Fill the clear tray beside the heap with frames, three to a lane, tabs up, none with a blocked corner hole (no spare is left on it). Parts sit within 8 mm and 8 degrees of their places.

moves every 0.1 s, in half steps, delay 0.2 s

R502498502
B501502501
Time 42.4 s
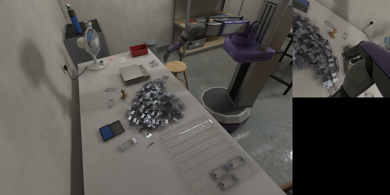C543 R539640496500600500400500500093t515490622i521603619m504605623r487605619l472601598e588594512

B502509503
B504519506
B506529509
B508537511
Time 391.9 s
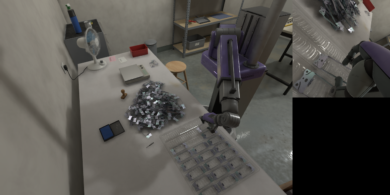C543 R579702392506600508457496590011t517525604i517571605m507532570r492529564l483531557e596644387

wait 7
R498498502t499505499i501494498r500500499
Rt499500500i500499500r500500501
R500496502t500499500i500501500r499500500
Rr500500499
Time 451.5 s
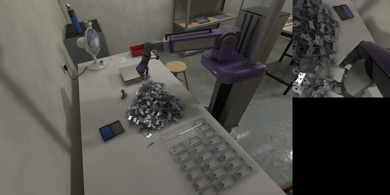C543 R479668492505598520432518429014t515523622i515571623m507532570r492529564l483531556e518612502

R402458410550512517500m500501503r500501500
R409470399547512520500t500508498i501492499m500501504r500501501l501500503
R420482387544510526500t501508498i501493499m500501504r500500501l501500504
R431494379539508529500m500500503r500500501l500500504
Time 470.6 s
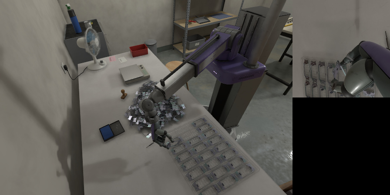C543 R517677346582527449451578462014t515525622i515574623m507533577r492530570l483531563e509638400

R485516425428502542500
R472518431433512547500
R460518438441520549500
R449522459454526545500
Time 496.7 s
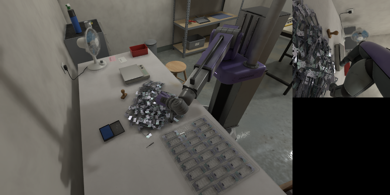C543 R513671420515572568412478543022t515518622i516574623m506536587r492531578l482532570e547633396

R505518497504496503500t500502499i500492499m500500498r500500499
R505518497502496502500t500499500i500498500m500501500r499500500
R505518497501496504500t500504500m500500501
R503516496501496504500t500501500i500501500m500500501
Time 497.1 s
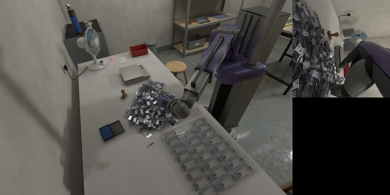C543 R514675419512571570412475540018t515520622i515569623m506536586r491531578l482532570e549637395

R503512496502496502500t500504500i500501500
R502510498502498502500
Rt500502500r501500500
R502502502
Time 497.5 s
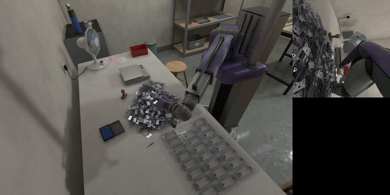C543 R514677418509570571411473538016t515523622i515571623m506536587r491531578l482532570e550640394

hold
Rr500500499
hold
Rt500499500i500502500
Rt500495500i500505500
Rt500494500i500506500
hold
Rt500498500
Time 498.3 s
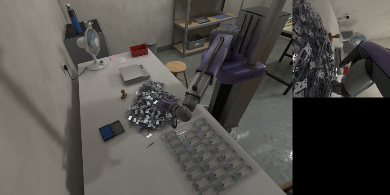C543 R514678418508570571412472538019t515521622i515574623m506536587r492531578l482532570e551641394

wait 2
R502500509
R505500517
R510502529
R513504535
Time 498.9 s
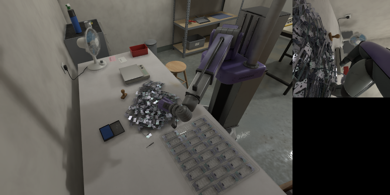C543 R514678418508570571412472538024t515518622i515577623m506536587r492531578l482532570e551641394

R513504533
R509502524
hold
hold
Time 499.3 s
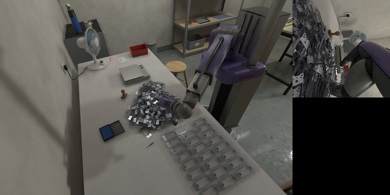C543 R517679425508570571412472538024t515518622i515577623m506536587r492531578l482532570e553641401

hold
Rt500502500i500498500
Rt500506500i500494500
R501498504t500509500i500491500
Rt500506500i500494500
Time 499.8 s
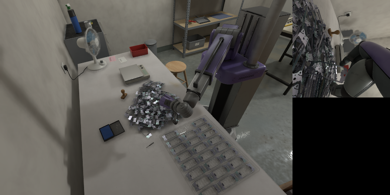C543 R517679425508570571412472538021t515520622i515575623m506536587r492531578l482532570e553641401

Rt500501500
Rt501505498i501492499m500499498r500499498l500500499
Rt501511497i501488498m500498496r500499496l501499497
Rt501513497i501487498m500498496l502499496
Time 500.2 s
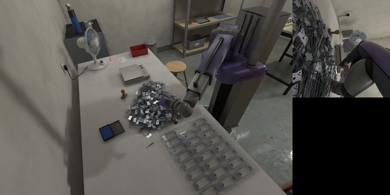C543 R517679426508570571412472538017t515521622i515571623m506536587r492531578l482532570e554641401

Rt501514497m500498496r500499496l502499496
Rm500498496r500499496l502500496
Ri502487498m500498496r500499496l501499496
Rm500499496r500499496l501499496
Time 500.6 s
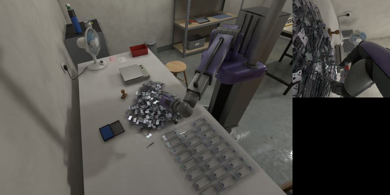C543 R517679426508570571412472538015t515522622i515570623m506534582r492530574l484531564e554641401

Rm501499496r500499496l500499496
Rm501499496r500499496
R500496500m500499496r500499496
R502490500m500499496r500499496l500501499
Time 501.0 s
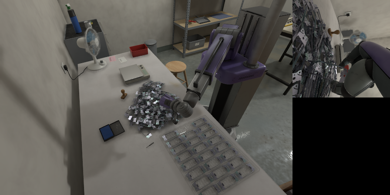C543 R517679426508570571412472538014t515522622i515570623m507532577r492529569l484530559e554641401

R504480499
R507468495t500513497m500500497r500500497l500501499
R506460489
R502456480
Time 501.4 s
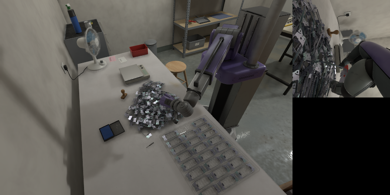C543 R518676425508570571412472538014t515522622i515570623m507532573r492528566l483530558e554639401

R496450479m500501498r500501498
R494438480
R496436489
R499444496
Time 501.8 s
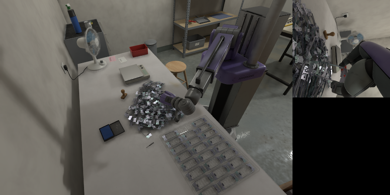C543 R517666421508570571412473538014t514522622i515570623m507533571r492529565l483531557e554631397

R500464500
R500482502
hold
hold
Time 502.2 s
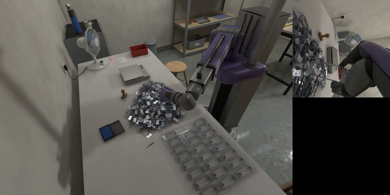C543 R517659420508570571412473538014t514522622i515570623m507533570r492529565l483531557e554624397

hold
R508508491491500506500t502510497i501489498r499500498l501500500
R519518479481502514500t502509498i501491499
R537534461464508525500t502508498i501492499m500500501l501500501
R552548448448514534500t501507498i501493499m500500502r500501499l501500502
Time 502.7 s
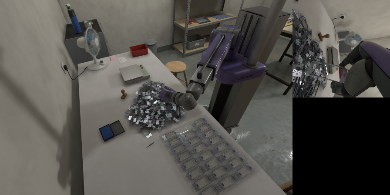C543 R518660418506574567413471540015t515522622i515570623m507533570r492529564l483531557e556624397

R566562438437520538500t500507499i501493499m500500503r500501501l501500503
R574568438433526537500t500506499i501494499m500500504l501500504
R584572442431532535500r499500502l500500504
R590572451432536531500i500495500m500500503
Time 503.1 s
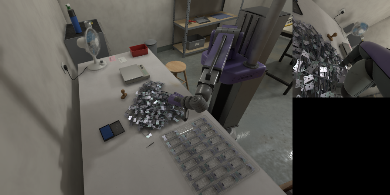C543 R528670407493591540424469557015t515521622i515570623m507533573r492529566l483531558e565626396

R594572463435540525500r500500501l500501503
R590568472441542520500m500501502
R574556481452536512500l501500503
R551538490468526508500
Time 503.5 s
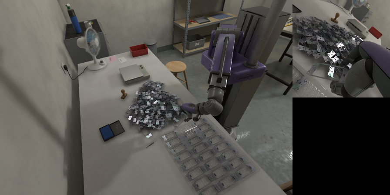C543 R546686396477597499449489585015t515521622i515571623m507533576r492529569l483531561e584634397

R527518498483514503500m499500501r499500500l501500502
hold
hold
hold
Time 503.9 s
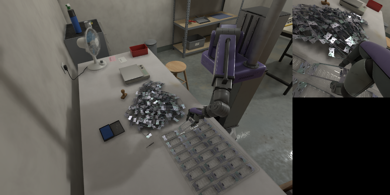C543 R553691394472595488460500592016t515521622i515571623m507533577r492529570l483531563e589637399

R497488493498500500500
R497478487496500501500
R496480489
R498492498
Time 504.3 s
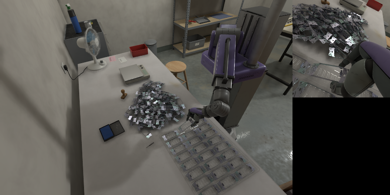C543 R552690393472595487460501592016t515521622i515571623m506533578r492529570l483531563e589635398

R502508509
R505520515504500499500
R503516513
hold
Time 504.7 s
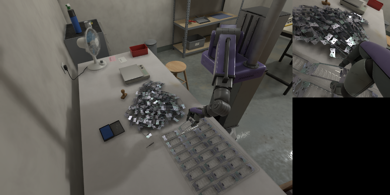C543 R553690393472595487460501592016t515521622i515571623m506533578r492529570l483531563e589636399

R501500504
hold
hold
R498508502
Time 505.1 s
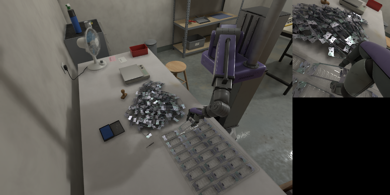C543 R553691394472595488460500592016t515521622i515571623m506533578r492529570l483531563e589637399

R498518502
R498530502t499505499m500500501
R498532502
R500526502
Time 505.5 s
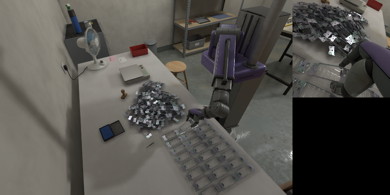C543 R553695394472595488460500592016t515521622i515571623m506533578r492529570l483531563e589640399

R502518502
hold
hold
hold
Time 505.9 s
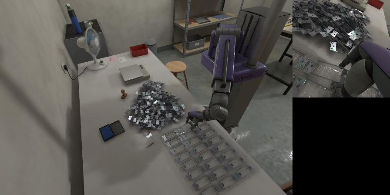C543 R553699394472595488460500592016t514521622i515570623m506533578r492529570l483531563e589643398

Rt501504499i501496499r500500499
R500496502t500501500i500499500r500500499l500500501
Rt500499500i500501500r499500500l499500500
R500496502r499500500l501500500
R500496502t500499500i500501500r501500500l501500500
R500494502t500499500i500501500r501500500l501500500
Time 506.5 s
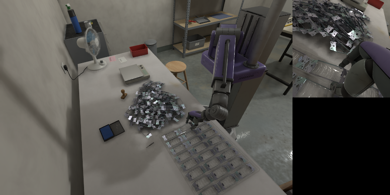C543 R553699394472595488460500592018t514520622i515571623m506533578r491529570l482531563e589643399

R500486502t500497500i500504500
R500474498498500498500t500495500i500507500m500501502r499500502l500501502
R501456486497502493500t501497500m500501503r499501503l500500504
R502444470493504486500t501499500i500503500m500501503l500500505
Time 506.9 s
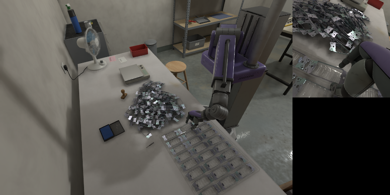C543 R553697394472595488460500592021t514518622i515574623m506533579r492529571l482531562e589641399

R504438442489508475500t501502500m500501503r500501503l500500505
R507438418483512464500m500501503r500501503
R512438396479512453500m500501503r500501503
R515440391479508446500t500501500i500499500m500501503l501501502
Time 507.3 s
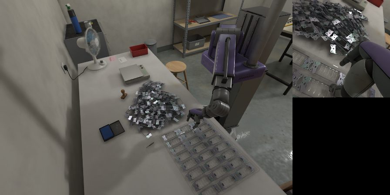C543 R554687386483597484464509593025t515516622i515578623m506535582r491531575l482531568e583628391

R516440393479506443500m500501503
R517446401481502445500l500501501
R514456423483500455500l500501501
R511470449488500469500l500501501
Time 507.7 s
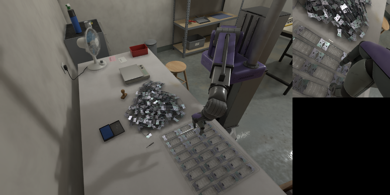C543 R558675365515595471477532592024t515517622i515577623m506536586r491532578l482531569e569615377

R505484477494500482500
R502494492
hold
R500498502498500500500
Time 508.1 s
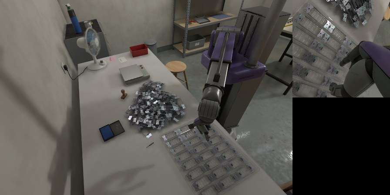C543 R560670356532588465484541590024t515518622i515577623m506536587r491532578l482532570e563612372

hold
R506498501
R522498501
R547498500
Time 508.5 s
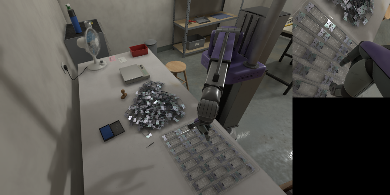C543 R560670356533588464484542589024t515518622i515577623m506536587r491532578l482532570e563612373

R578500498
R598500498
R610498503
R603498505
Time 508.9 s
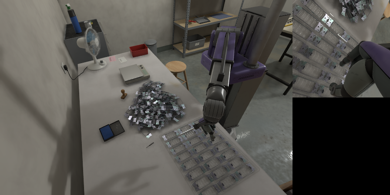C543 R571670355532588464484542589024t515518622i515577623m506536587r491532578l482532570e574612373

R580498507
R550498504
R522498503
hold
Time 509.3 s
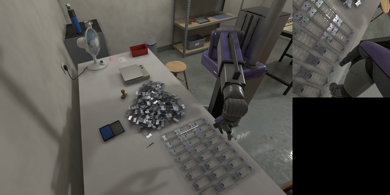C543 R589670355532588464484542589024t515518622i515577623m506536587r491532578l482532570e588612374

R500498502
hold
hold
hold
R490500488497492504500
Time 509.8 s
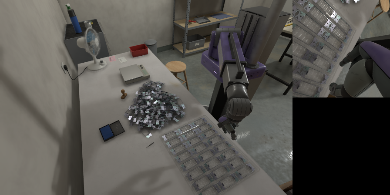C543 R590670355533588464484542589024t515518622i515577623m506536587r491532578l482532570e589612374

R480502469494480507500
R461506441489462514500
R449508420486450518500
R440510408485440521500
R441510410487438524500
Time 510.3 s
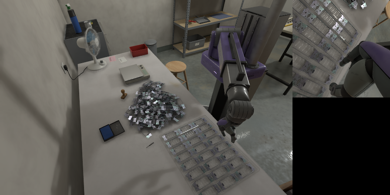C543 R585671348533588466467545583024t515518622i515577623m506536587r491532578l482532570e587612366

R454506429492450521500
R470504451495464515500
R485500476496482507500
R493500492
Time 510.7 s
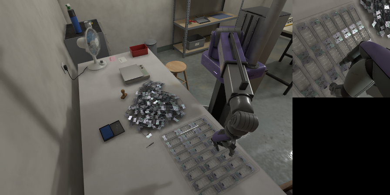C543 R575673332533590473435543562024t515518622i515577623m506536587r491532578l482532570e586614355

R498498502498500502500
R500498502
hold
hold
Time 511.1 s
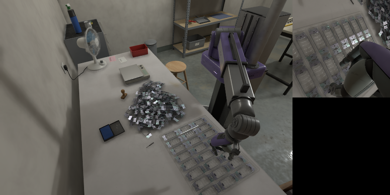C543 R574673330533591473430542558024t515518622i515577623m506536587r491532578l482532570e586614355

hold
hold
hold
hold
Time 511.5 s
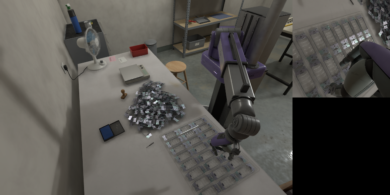C543 R574673330532591473430542558024t515518622i515577623m506536587r491532578l482532570e586614355

hold
hold
hold
hold
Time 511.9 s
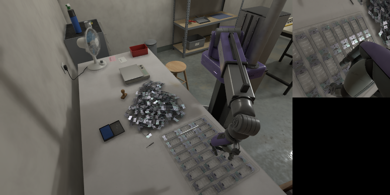C543 R574673330532591473431542558024t515518622i515577623m506536587r491532578l482532570e586614355

hold
hold
hold
hold
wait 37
done
